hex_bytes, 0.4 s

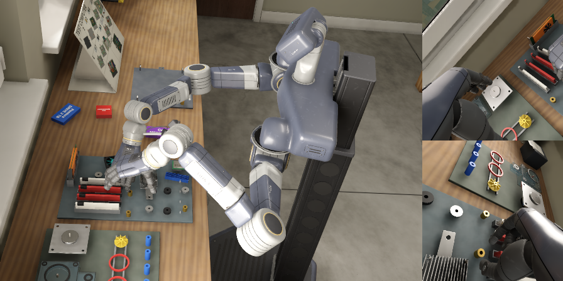R -122 1236 1159, 0 100 0, -21 0 -98, 15, tips 15 26 124, 15 68 125, 7 43 74, -10 40 66, -22 39 60. L -98 1046 978, 0 100 0, 98 0 -20, 96, tips 15 12 123, 21 -106 124, 4 -106 125, -13 -107 122, -28 -104 102. Base. Camera 1293, 7 66 75, 99 -11 0

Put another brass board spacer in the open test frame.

81083788E800800800D67800800800800800800800800800800800800800800800800800800800800800000800800800800800800800800800800800800800800800800800800
